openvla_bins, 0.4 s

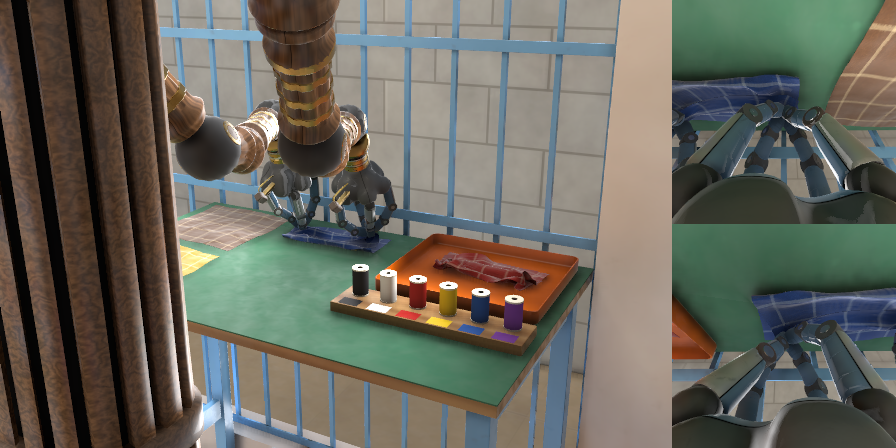R 78 14 1782, 19 79 58, -27 -53 81, 0, tips 0 0 179, 13 1 172, 2 13 175, -13 2 171. L -86 -9 1855, 19 79 58, -94 31 -11, 0, tips 0 6 179, 11 0 180, 0 -10 179, -13 -4 179. Base. Camera 618, -2 -94 -33

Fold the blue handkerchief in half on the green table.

128 129 128 128 128 128 43 128 92 139 151 128 141 128 157 144 108 128 141 128 128 128 129 128 128 48 128 162 140 166 128 147 128 89 147 92 128 146 128 128 128
